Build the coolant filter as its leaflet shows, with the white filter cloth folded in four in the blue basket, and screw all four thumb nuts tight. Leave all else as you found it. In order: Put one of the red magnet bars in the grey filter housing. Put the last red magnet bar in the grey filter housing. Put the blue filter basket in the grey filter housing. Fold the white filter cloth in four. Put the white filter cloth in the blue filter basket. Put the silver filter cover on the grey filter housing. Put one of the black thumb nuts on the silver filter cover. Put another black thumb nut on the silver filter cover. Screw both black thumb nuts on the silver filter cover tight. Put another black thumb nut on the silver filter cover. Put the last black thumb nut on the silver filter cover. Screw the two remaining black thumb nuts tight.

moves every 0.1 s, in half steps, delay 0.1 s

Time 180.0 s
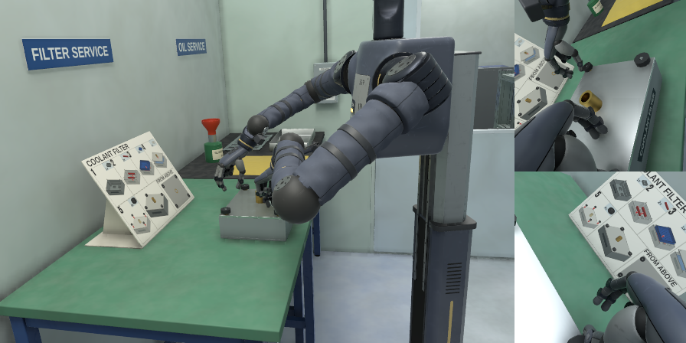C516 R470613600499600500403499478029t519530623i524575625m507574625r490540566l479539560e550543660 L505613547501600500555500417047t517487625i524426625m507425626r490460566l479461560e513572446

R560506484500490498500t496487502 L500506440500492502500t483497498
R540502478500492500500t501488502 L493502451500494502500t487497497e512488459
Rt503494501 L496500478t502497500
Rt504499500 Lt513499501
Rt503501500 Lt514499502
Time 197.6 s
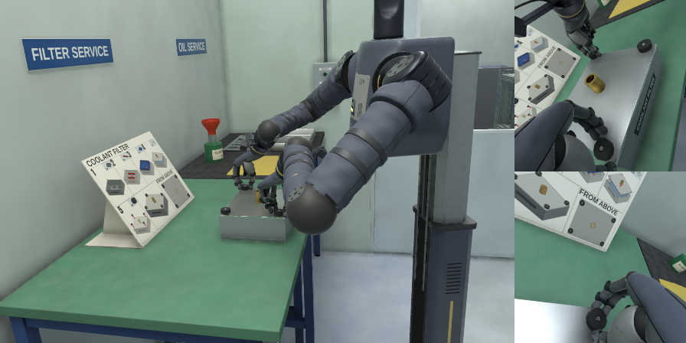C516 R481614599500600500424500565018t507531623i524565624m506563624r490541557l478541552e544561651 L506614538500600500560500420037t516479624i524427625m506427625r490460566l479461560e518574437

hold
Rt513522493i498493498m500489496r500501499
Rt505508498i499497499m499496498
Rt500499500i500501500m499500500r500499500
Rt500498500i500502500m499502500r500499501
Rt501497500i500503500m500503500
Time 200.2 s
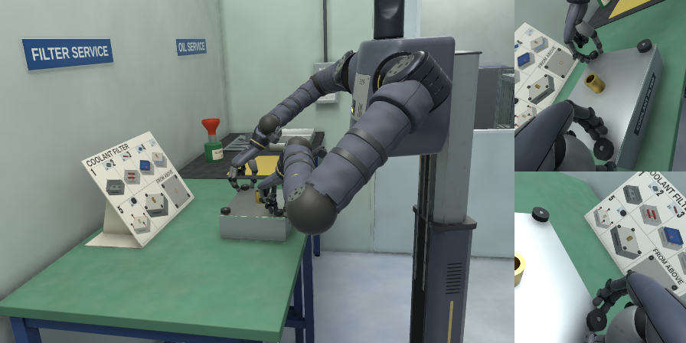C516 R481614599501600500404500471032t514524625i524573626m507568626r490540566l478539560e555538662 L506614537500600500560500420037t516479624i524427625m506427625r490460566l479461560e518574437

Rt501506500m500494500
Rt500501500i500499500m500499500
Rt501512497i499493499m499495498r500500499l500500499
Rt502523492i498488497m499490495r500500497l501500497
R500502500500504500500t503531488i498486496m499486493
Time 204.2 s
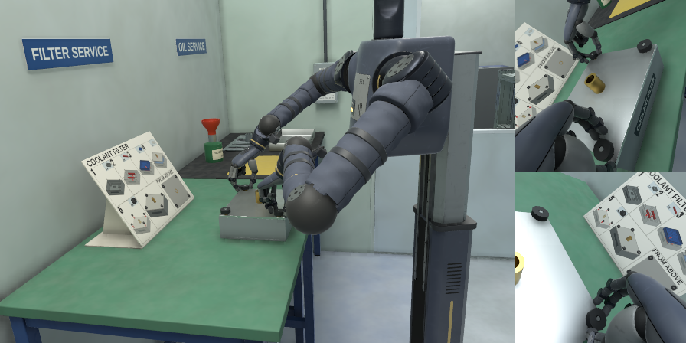C516 R480614599500600500404500472027t516528623i524575626m506564623r490540561l479539555e556538662 L506614538500600500560500420037t516479624i524427625m506427625r490460566l479461560e518574437

R500500498500568498500r500501497l500501498e479538488
R500500496500588500500t503524491l500501498
R498500496500592500500t505525491m500490496r500501498
R496500496500592500500
R497498494502588500500t511525492i499488497m500489496r500501498l500501499
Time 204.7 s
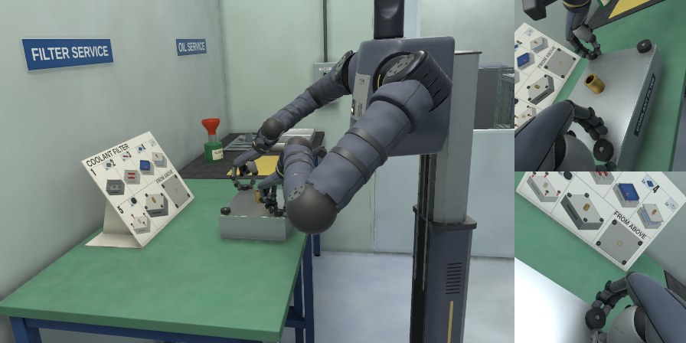C516 R481614600500600499407501536018t508531622i523566625m506562623r490541558l479540552e550549658 L506614538500600500560500420037t516479624i524427625m506427625r490460566l479461560e518574437

R497498494502560500500
Rt517524492i498488497m499490496r499501499l500501499
hold
R496498496500502500500t519524491m499489495r500501500
hold
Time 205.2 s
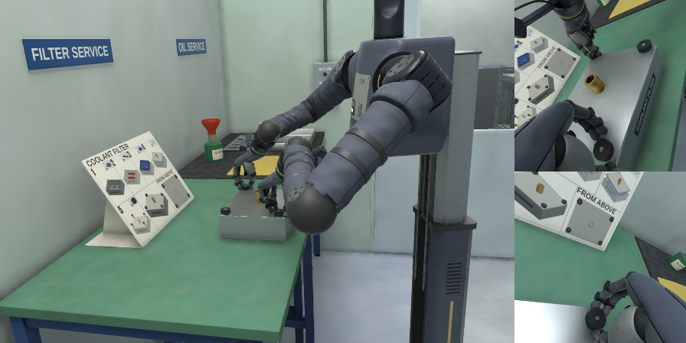C516 R481614600500600500424500565017t506532622i525565625m506562623r490542556l478542551e544561651 L507613538500600500560500420037t516479624i524427625m506427625r490460566l479461560e518574437

Rt513520494i497490497m500491496
Rt506508499i499496499m500496499
Rt500499500i500501500m500501500r499499500
Rt500498500i500503500m500502500
Rt501498500i500504500m500503500
Rt501497500i500505500m500504500
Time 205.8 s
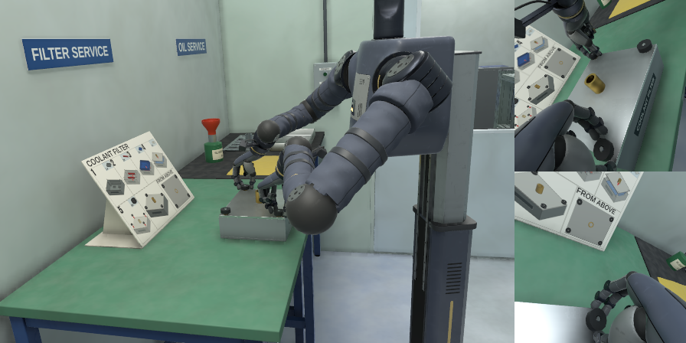C516 R481614599500600500424500565022t504529622i525567625m506565624r489542556l478542551e544561651 L506614538500600500560500420037t516479624i524427625m506427625r490460566l479461560e518574437

Rt506492501i500505500m500508501r501498502l500499501
R500500500t509491501i499504500m500508501r501499506l501498505
Rt509494501m500504501l501499504
Rt505499501r500500504l500499503
Rt503500501l500500502
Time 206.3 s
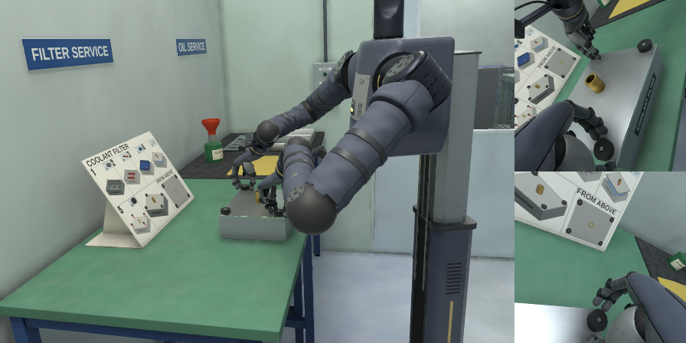C516 R480614599500600500425500566038t513520623i524573625m506573625r490541562l479540555e543562650 L506614538500600500560500420037t516479624i524427625m506427625r490460566l479461560e518574437

Rt502501501r500500502
Rt502501501r500500502l500500502
Rr500500502
Rt503500500r500500502l500500502
R500500500 L500498500
R500490500t502500500l501500501 L500486500
R498474502l501499501 L498470498
R493452511t499500500e493472511 L489448487
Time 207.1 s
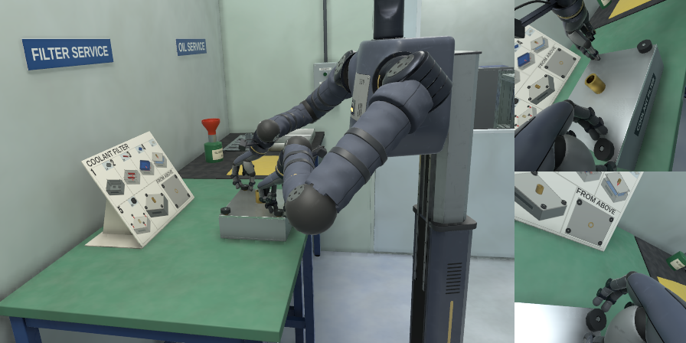C516 R481613599500600500425500566037t517521625i524573625m506573625r490540566l478540559e544561651 L506613538500600500560500420037t516479624i524427625m506427625r490460566l479461560e518573437

R487434525 L478428476
R482428542 L466418462
R474432558t499500500 L457420451
R469436567 L451424445
R469440567 L449428445
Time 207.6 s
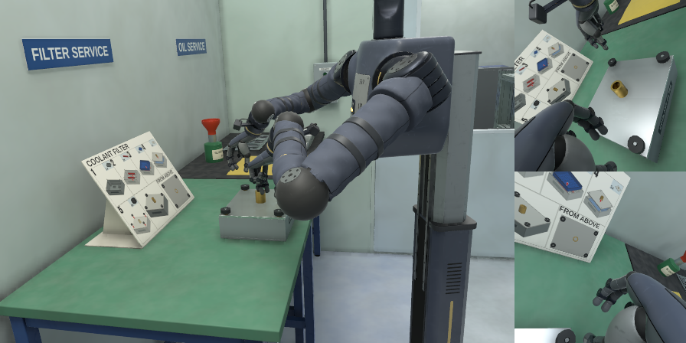C516 R476597608500600500425500566037t516521625i524573625m506573625r490540566l479539560e544550656 L500595530500600500560500420037t516479624i524427625m506427625r490460566l479461560e514562431

R474452558 L456442453
R479466544 L467458465
R489482525 L482478480
L493492493
hold
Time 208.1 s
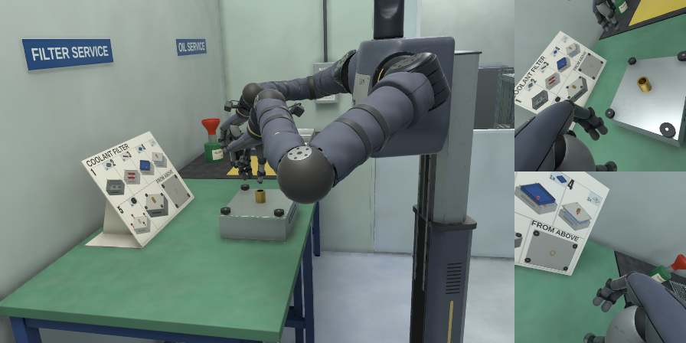C516 R470586621500600500425500566037t515521625i524573625m506573625r490540566l479539560e549541660 L490581519500600500560500420037t516479624i524427625m506427625r490460566l479461560e514552422

hold
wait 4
R502500498
hold
hold
hold
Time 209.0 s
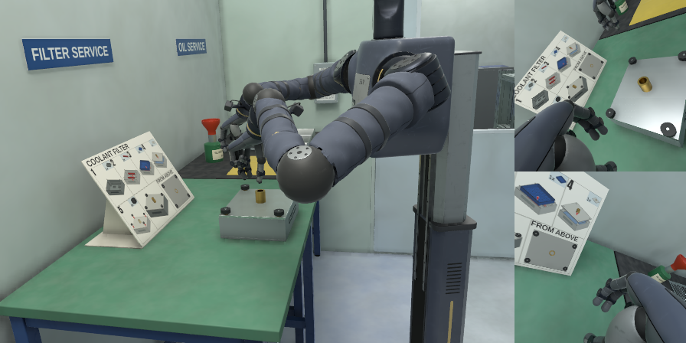C516 R471586621500600500425500566037t515521625i524573625m506573625r490540566l479539560e549541660 L490581519500600500560500420037t516479624i524427625m506427625r490460566l479461560e514552422

hold
hold
hold
hold
hold
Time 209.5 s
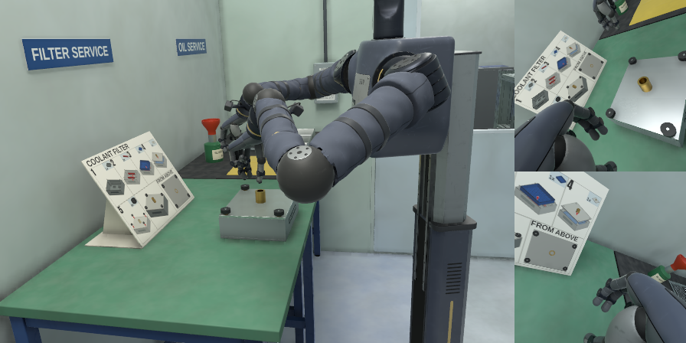C516 R471586621500600500425500566037t515521625i524573625m506573625r490540566l479539560e549541660 L490581519500600500560500420037t516479624i524427625m506427625r490460566l479461560e514552422

hold
hold
hold
hold
hold
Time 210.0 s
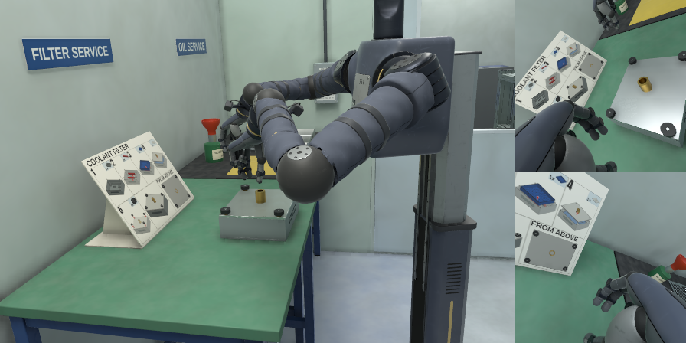C516 R471586621500600500425500566037t515521625i524573625m506573625r490540566l479539560e549541660 L490581519500600500560500420037t516479624i524427625m506427625r490460566l479461560e514552422

done
